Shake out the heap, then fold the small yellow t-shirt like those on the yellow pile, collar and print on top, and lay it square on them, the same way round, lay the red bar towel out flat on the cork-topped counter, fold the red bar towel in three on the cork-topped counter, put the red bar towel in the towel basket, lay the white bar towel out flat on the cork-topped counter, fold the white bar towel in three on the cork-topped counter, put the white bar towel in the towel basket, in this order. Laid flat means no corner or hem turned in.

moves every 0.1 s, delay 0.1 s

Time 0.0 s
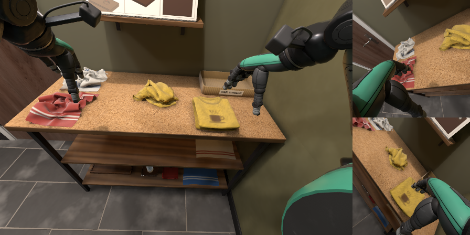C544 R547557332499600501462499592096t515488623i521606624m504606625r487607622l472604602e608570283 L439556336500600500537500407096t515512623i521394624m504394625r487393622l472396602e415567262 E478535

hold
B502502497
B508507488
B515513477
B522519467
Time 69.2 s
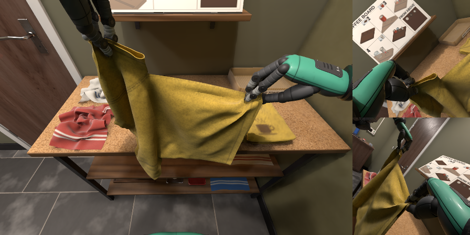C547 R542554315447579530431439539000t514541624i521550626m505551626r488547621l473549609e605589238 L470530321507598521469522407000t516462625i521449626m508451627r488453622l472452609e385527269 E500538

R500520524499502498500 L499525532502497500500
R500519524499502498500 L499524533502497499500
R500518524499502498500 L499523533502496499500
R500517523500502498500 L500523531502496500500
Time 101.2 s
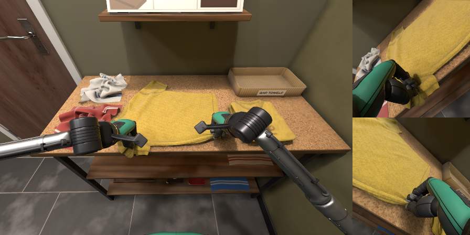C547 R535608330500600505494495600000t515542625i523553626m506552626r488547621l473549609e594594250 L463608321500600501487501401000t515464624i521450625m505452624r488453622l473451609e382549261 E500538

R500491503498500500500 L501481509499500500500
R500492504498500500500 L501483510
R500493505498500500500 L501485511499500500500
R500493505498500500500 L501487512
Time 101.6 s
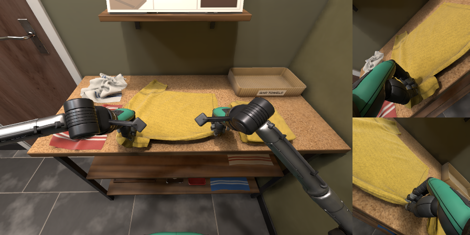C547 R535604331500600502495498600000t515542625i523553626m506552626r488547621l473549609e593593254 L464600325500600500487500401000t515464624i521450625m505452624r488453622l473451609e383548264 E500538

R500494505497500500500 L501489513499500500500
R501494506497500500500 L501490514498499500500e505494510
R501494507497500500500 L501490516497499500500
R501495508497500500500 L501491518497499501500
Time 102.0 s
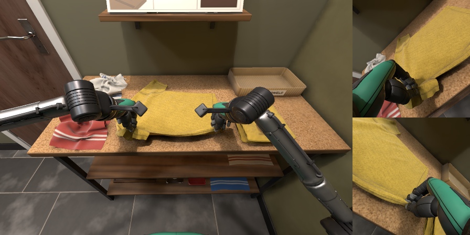C547 R535602333500600498494502600000t515542625i523553626m506552626r488547621l473549609e591593257 L464596330500600498487498401000t515464624i521450625m505452624r488453622l473451609e384546267 E500538

R500496509496500500500 L502493520496499501500
R500497509496500500500 L501494521496498500500
R501497509496500500500 L501496520496498500500
R501498509496500500500 L501499519496499501500
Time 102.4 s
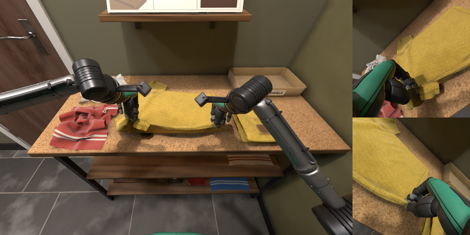C547 R535600337501600492494509599000t515542625i523553626m506552626r488547621l473549609e588591263 L465592339500600491490491401000t515464624i521450625m505452624r488453622l473451609e390545274 E500538

R501500509496500500500 L502501518496499501500
R501502509496500500500 L502503518496499500500
R501503509495500500500 L501506518495499500500
R500503510495500500500 L501508518495499501500
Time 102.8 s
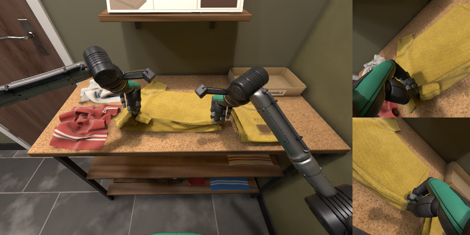C547 R536601341501599485494515599000t515542625i523553626m506552626r488547621l473549609e585589268 L465593347499599484491484402000t515464624i521450625m505452624r488453622l473451609e395546280 E500538

R500504510495500500500 L501510518496499501500
R501504509495500500500 L501511517496500500500
R501504508496500499500 L501512516496500500500e513500511
R501505508496500499500 L501511515496499501500
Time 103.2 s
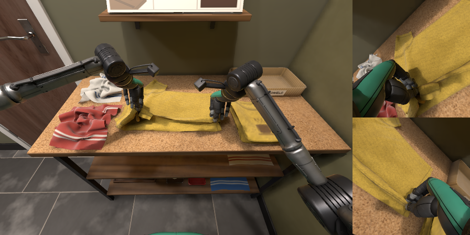C547 R536603345501597477494523597000t515542625i523553626m506552626r488547621l473549609e583588272 L466598354499597477492477403000t515464624i521450625m505452624r488453622l473451609e402547285 E500538

R501506508496500500500 L501512514497500501500
R501507508497500500500 L501513514497500500500
R501508507497500500500 L501514513497500500500
R501507506 L501513510498500500500
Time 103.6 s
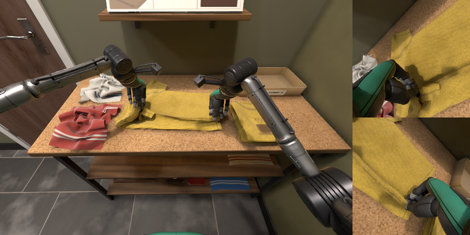C548 R536605348502596472495528596000t515542625i523553626m506552626r488547621l473549609e581586275 L466603361498596471492471405000t515464624i521450625m505452624r488453622l473451609e408548289 E500538

R501506504498500500500 L500510507499500500500
R500503502 L500505504
hold
R500499500
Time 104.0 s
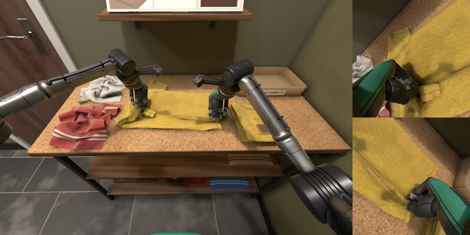C548 R537608350502595469494531595000t515542625i523553626m506552626r488547621l473549609e580586275 L467607363498595469492469405000t515464624i521450625m505452624r488453622l473451609e410550290 E500538

hold
hold
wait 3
L500500500499500500500
hold
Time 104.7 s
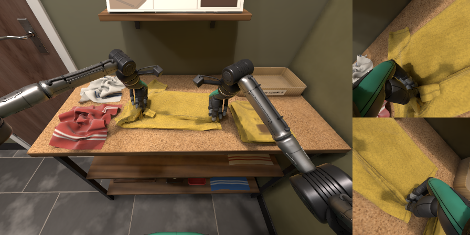C547 R537607350502595469494531595000t515542625i523553626m506552626r488547621l473549609e580586275 L467607363498595469492469405000t515464624i521450625m505452624r488453622l473451609e410550290 E500538

hold
hold
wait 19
R500501500499500500500 L500500506498500501500
R500502501498500500500 L501501511496500501500
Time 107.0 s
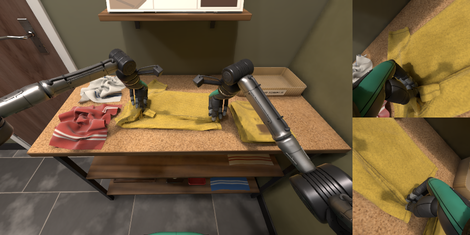C547 R537607350502595469495531595000t515542625i523553626m506552626r488547621l473549609e580586275 L467607364498595468492468405000t515464624i521450625m505452624r488453622l473451609e412550291 E500538

R500502502498500500500 L501502514496500500500
R500502502498500500500 L500503513496500500500
L500501507
hold
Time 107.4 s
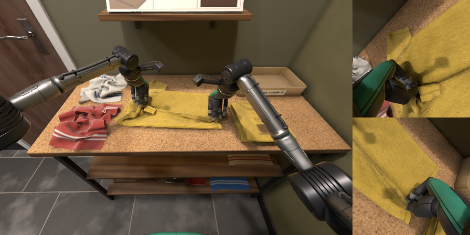C548 R536608351502594466494534594000t515542625i523553626m506552626r488547621l473549609e579585276 L467608369497593462492462408000t515464624i521450625m505452624r488453622l473451609e418550294 E500538

hold
hold
hold
hold
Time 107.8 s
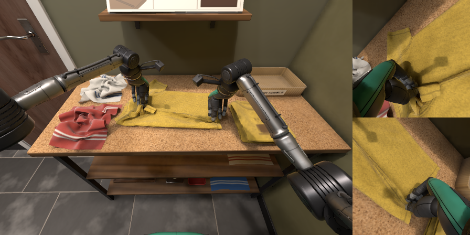C548 R536608351502594466495534594000t515542625i523553626m506552626r488547621l473549609e579585276 L467608369497593463492462408000t515464624i521450625m505452624r488453622l473451609e418550294 E500538

Rt504532484i496482492m499491495r500502500l499501500 L500500500t504468486i498518492m500506497r499498500l499498501
Rt502514493i497495497m498501498r499508501l499506501 Lt502484494i499504498m499495500r499490501l498491502
Rt500490499i498511500m499511500r499518501l498519501 L500499501t500505499i500486500m499486500r499480500l499480501
Rt500479500i498517500m500515499r500520500l500521500 Lt500514500i500479501m499482501r500480500l500479500
Rt501476500i499517499m500514499r501515500l501514499 Lt500517500i500480499m500485500r501486499
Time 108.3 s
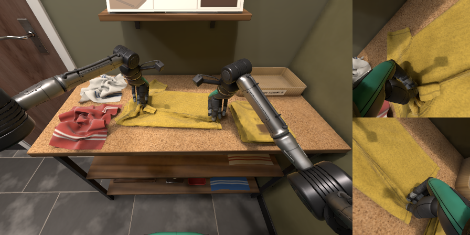C547 R537608351502594466495534594003t515540623i522558626m504558626r487559622l471561610e579585276 L467608369497593463492462408005t515464623i521445626m504443624r487439622l471437611e419550294 E500538

Rt500486500i499510499m500511500r501509499l501507499 Lt500512501m500488501r501493499l501493499
R500499500t500496500m500506500r500504500l501504500 Lt500504500i500496499l501497499
Rl500503500
Ri500499500 Lt500499500m500499500
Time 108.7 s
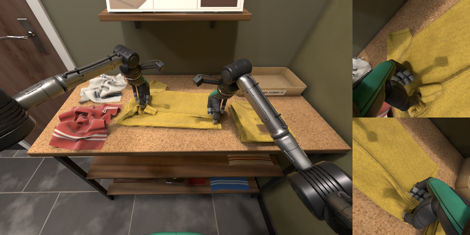C547 R537608351502594466495534594035t515521624i521572625m504571625r488571622l472572609e579585276 L467608369497593463492462408035t515479624i521428625m504429625r488429621l472427609e419549294 E500538

Rt500501500
Rm500499500
R500499501 L500499500
R500499502 L500499501
R500499502 L500499502
L500499502
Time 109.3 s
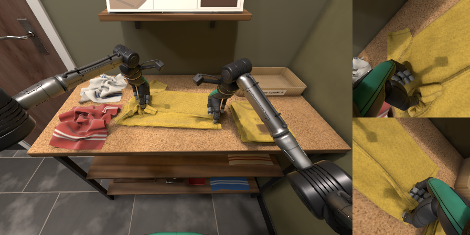C547 R537608351502594466495534594034t515522624i521571625m504571625r487572622l472574609e579585277 L467608370497593462492462408035t515478624i521428625m504429625r488428621l473426609e419549294 E500538

R500499501 L500498502
R500499502
R500498502 L500499501
L500499501
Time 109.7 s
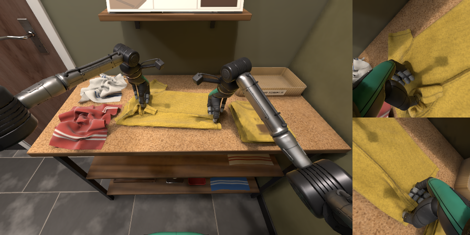C547 R537608352502594466495534594034t515522624i521571625m504571625r487572622l472574609e578584277 L467607371497593462492462408035t515478624i521428625m504429625r488428621l473426609e420549295 E500538

R500499501 L500498501
L500499501
hold
hold
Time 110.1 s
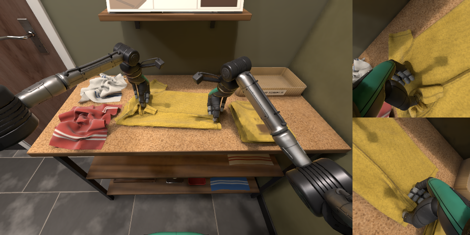C547 R537608352502594466495534594034t515522624i521571625m504571625r487572622l472574609e578584278 L467607371497593463492462408035t515478624i521428625m504429625r488428621l473426609e420549295 E500538

hold
R500496502t500496500i500504500m500504500r500504500l500504500 L500495502t500504500i500496500m500496500r500496500l500496500
R500491504501500500500 L500491504501500500500
R500487506503500500500 L500486507503500500500
R500486509504500500500 L499484509505500500500
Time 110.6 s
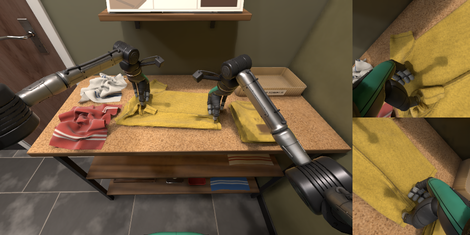C548 R537605354502594467495533594040t515519624i521574625m504574625r487575622l472577609e578583279 L467605372497593463492463407041t515481624i521425625m504425625r488425621l473423609e421548295 E500538

R501486513506500500500 L498485510506500500500
R502488515507500500500 L496487510507500500500
R504490518508500501500 L494488511509499499500
R505490522510500501500 L492488512511499499500
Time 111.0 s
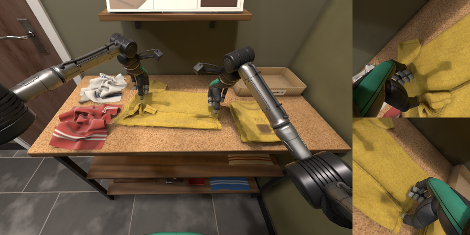C547 R537600359502597474495526597041t515518624i521575625m504575625r487576622l472577609e578581281 L466599377497596471492471405042t515482624i521424625m504425625r488425621l473422609e420546295 E500538

R507492526512500501500 L491489513513499499500e485496494
R508493528514500500500 L490490513515498499500
R508495524512500500500 L491493510514498499500
R506497518509500501500 L493496507510499499500
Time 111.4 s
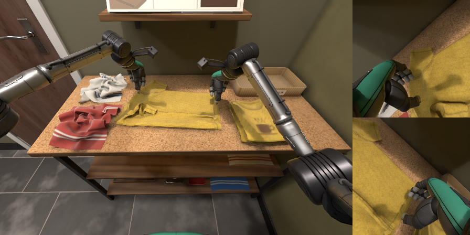C547 R540597372501600493494507600041t515518624i521575625m504575625r487576622l472577609e578579282 L462594384500600493495493400042t515482624i521424625m504425625r488425621l473422609e412545292 E500538

R503499510506500501500 L497498504505499500500
hold
hold
hold
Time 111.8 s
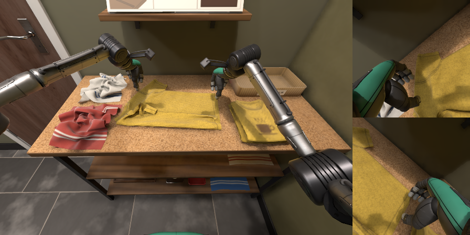C547 R541596376500600500494500600041t515518624i521575625m504575625r487576622l472577609e579580281 L461594386500600500496500400042t515482624i521424625m504425625r488425621l473422609e411546291 E500538

L501498492503502500500t500497500i500502500m500503500r500502500l500503500
L503496483507503499500t500495500i500501500m500501500r500503500
L504495475510503499500t501486497i500506499m500503499
L505495471512504499500t500499500i500499500m500501500
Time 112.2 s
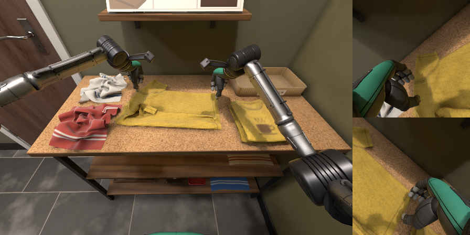C548 R541596376500600500494500600041t515518624i521575625m504575625r487576622l472577609e579580281 L461593382500600505494505400038t515479624i521426625m504426625r488426621l472424609e406546288 E500538

L505497470513505498500t500493499i500504500m500503500
L505499471513505498500t499506502i500500501m500500501e475503476
L505500472513505498500
L504502473514506498500m500499500
